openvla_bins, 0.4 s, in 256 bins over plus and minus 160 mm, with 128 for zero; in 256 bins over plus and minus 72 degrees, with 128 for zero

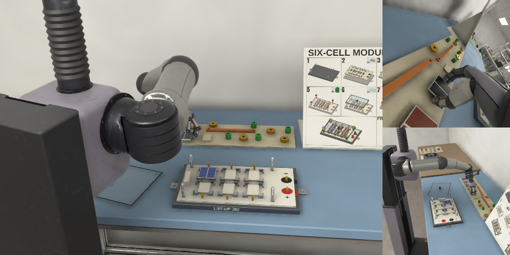R -20 21 1455, 7 89 45, 98 1 -17, 41, tips 13 12 105, 20 65 105, 6 65 105, -8 35 51. Base. Camera 694, -5 -89 -45

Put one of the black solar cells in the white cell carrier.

127 95 108 128 131 130 82 128 128 128 128 128 128 128 128 128 128 128 128 128 128 128
